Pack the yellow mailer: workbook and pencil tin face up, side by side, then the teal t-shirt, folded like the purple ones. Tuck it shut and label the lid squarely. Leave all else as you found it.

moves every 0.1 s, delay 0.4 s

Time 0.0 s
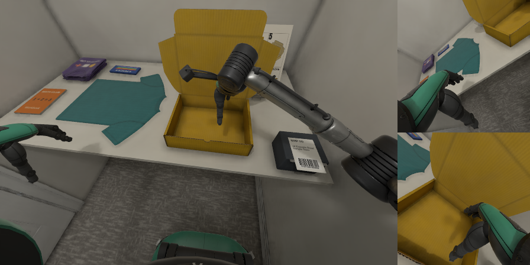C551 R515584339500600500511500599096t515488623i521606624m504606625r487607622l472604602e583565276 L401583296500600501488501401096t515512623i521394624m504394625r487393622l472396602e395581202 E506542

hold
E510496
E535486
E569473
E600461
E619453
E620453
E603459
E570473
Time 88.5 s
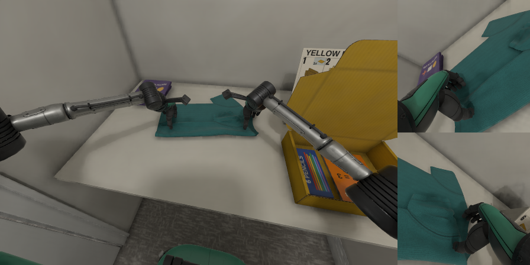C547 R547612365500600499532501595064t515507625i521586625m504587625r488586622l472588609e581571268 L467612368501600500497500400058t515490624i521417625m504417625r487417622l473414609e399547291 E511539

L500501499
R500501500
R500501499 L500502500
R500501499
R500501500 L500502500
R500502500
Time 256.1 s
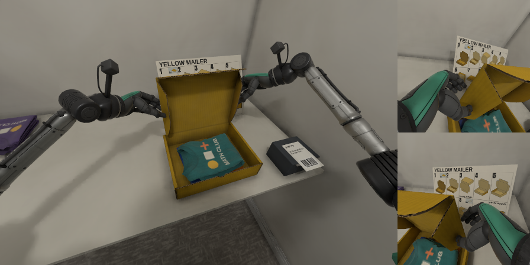C543 R534571371437574476470505595032t514525623i521571624m504574624r487577622l472579609e596562283 L469572351579557522529496404041t514480624i521424625m504424625r488423621l472421609e393575251 E491534

R495499497501500500500t503504500i500497500m500499500 L506500501t501501501m500500501r500502500
R495499497t503509499i500496499m500498499 L506500501t502493500i500503500m500501500r500503500
R494500498t503514497i500493499m500496499r500499500l500499500 L505500501t502493499r500505500l500505500
R494500499t503500500i499500500m500498500r500498500l500499500 L505500502t501502501i499500500r500502500l500502500
R494500499t503501500i500498500m499500500r500494500l500494500 L505500502t502504501i500501500m500502500
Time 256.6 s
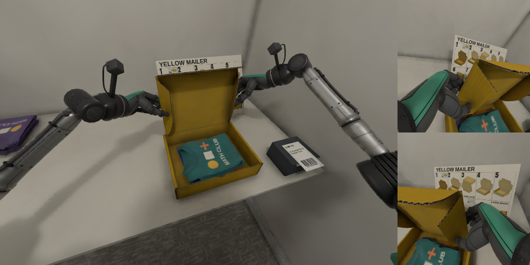C543 R532571370437574477470505595036t512522624i521572625m504573625r487573622l473575609e596563283 L472572351579557522529496404034t514477624i521428625m504427625r488426621l472425609e395575253 E491534

R494499499t503505499i500496499m499500500 L505500502t502504501i500499500m500503500
R494499499 L505500502t502496500i500502500m500501500l501503500
R493499499t503504500i500498500r500498500 L505500503t502492499i500503500r500501500
R493499499t503505500i500497500m501499500l500499500 L505500503
R494499499t503507499m501498500r501497499 L504500502t502493499i500503500m500502500l500503500
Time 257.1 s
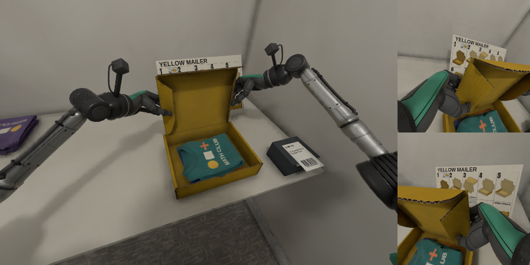C543 R530572370437574477470505595030t513525623i521569625m504572625r487569622l473570609e596563283 L474572352579557522529496404033t513477624i521429625m504429625r488429622l472428609e396576254 E491534

R494499500t503508499i500495499m500497500l500498500 L504500502i500503499
R494499500t503508499i500494499m500497500r500497499 L504500503i500504499r500501500l500503500
Rt503508498m500497499l500498500 L503500502t503495499i500505499m500502499
Rt503509498i500493499m500497499l500498500 Lt503494499m500502500
R498499499t502510497i500493498m500496499r500497500l500498500 Lt502493498i500504499m500503499r500501500l500501500
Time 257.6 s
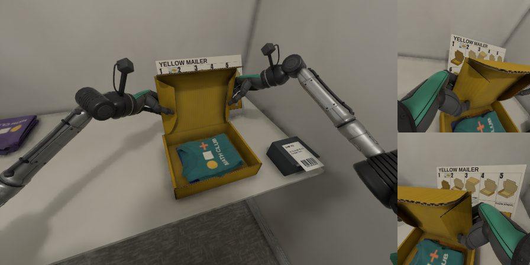C543 R527572370437574477470505595023t513530623i521567625m504569625r488568621l473567609e595564283 L476572354579557522529496404023t513469623i521432625m504431625r488430621l473432609e398576256 E491534

Rt502506499i500495499m500498500l500498500 Li500504499l500501500
Rt501503500i500497500r501500500l500498500 Lt502496500i500503500l500502500
Rt501500500i500499500m500501501r500499500 Lt501499500i500501500
Rt501499500 Lt501501500m500500501
Rt501499501i500499500r499500500 Lt501501500i500499500m500499501
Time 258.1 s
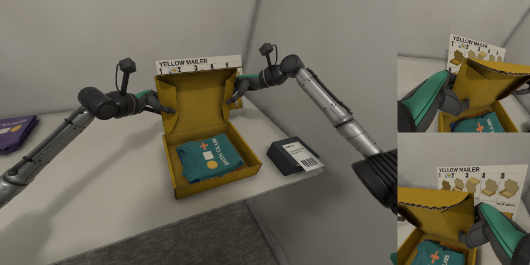C543 R526572369437574477470505595016t514533623i521564624m504565624r487565621l472565609e595564283 L477572354579557522529496405018t514467623i521435624m504434624r488431621l473434609e398576256 E491534

Rt502499500i500501500m500501500 Lt501501500l501500500
Rt502499500 Lt501501501
Rr501500500 Lt502501500
Rr501500500 Lt502500500i500499500l499500500
hold
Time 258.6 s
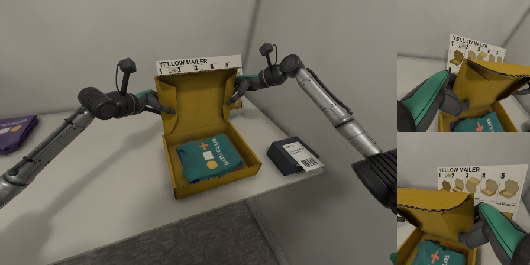C543 R526572369437574477470505595021t513530624i521565625m504566625r487566622l472563609e595564283 L477572354579557522529496404021t513469623i521434625m504433625r488431621l472435609e398576256 E491534

Rt503500500 Lt502500500
Rt502500500 Lt502499500l500501500
R501499500t501500500 L499500499t502500500m500499500l500499500
R504499501t499500500i500501500r500501500 L496500498t501501500l500497500
R507500501t500499500m500502500l500502500 L494500497t501508501i500494501m500494500r500495500l501494500
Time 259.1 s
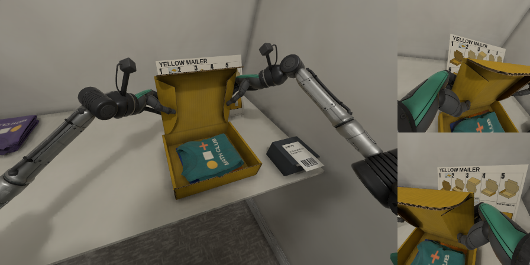C543 R526572369437574477470505595023t513528624i521566625m504567625r488567622l472563609e595564283 L477572354579557522529496404024t513471624i521433625m504433625r488431621l472434609e398576256 E491534

R508500501t500501500m500501500l500501500 L493499496t501503500i500499500m500499500r500499500l500495500
R509500502t500501500i500500499m500501500r500501500l500502500 L492499496t501506500i500494500m500495500r500494500l500491500
R509500503t500501500i500501500m500501500 L491500497t501501500i500499500m501500500r500499500l500497500
R509499503t501495500i500507500m500507500r500508500l500509500 L491500498t501506500i500494500m500494500r500494500l500493500
R509499503t502498500i500505500m500504500r500504500l500508500 L491500498t501502500i500499500m500499500r500499500l500499500
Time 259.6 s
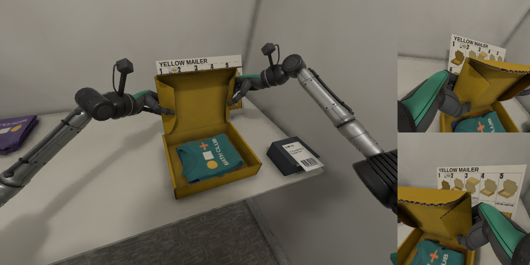C543 R528572370437574477470505595028t512525624i521568625m504569625r488568622l472565609e595564283 L475572353579557522529496405035t514478625i521429626m504429625r488428621l473429609e397576255 E491534

R509500503t503493500i500507500m500506500r500506500l500511500 L491500498t501507500i500494500m500494500r500494500l500494500
R509500503t504489500i500507500m500507500r500507500l500510500 L491500498t501506499l500495500
R509500504t504488499m500505500l500508500 L490500498
R508499504t503494500i500499500m500499500r500501500l500502500 L490500498i500499500l500499500
R508499505t502495500i500501500m500501500r500501500l500502500 L490500499t501500500
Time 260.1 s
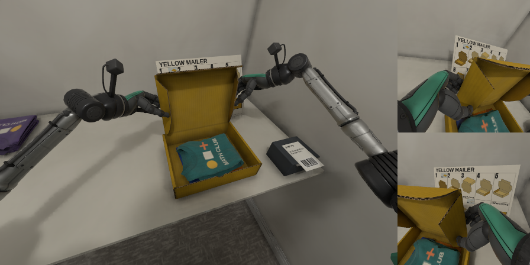C543 R533572371437574477470505595038t513521624i521574625m504574625r488574622l472574609e596563283 L470572352579557522529496405046t515485625i521424625m504424626r488424622l473422610e394575252 E491534

R508500505t500500501i500499500m500499500r500499500l501500500 L491500500t500498501i500501500m500501500r500501500l500499500
R507500505t499504500i500499500 L491500500t500495501l500501500
R507500505t499511500i500496500m500497500r500498500l500498500 L491500500t500489500i500504500m500503500r500503500l500503500
R506500505t499504500i500498500m500498500 L491499501t500484498i500507499m500504499r500502500
R505500505t499503500i500498500 L492499502t499498500i500502500m500502500l500501500
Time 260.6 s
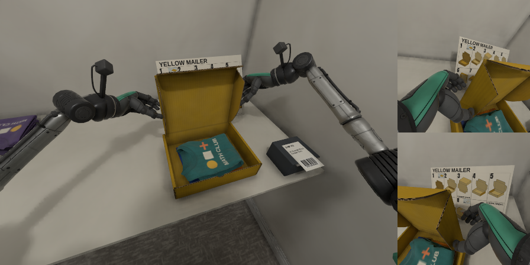C543 R538572374437574477470505595054t516510624i521579625m504579625r488579622l473581609e595562284 L464572351579557522529496405053t516489624i521421625m504421626r488421622l473417610e391574249 E491534

R504500504i500501500l500499500 L494500501i500499500l500501500
hold
Ri500501500 Lt500502500
L501499500
hold
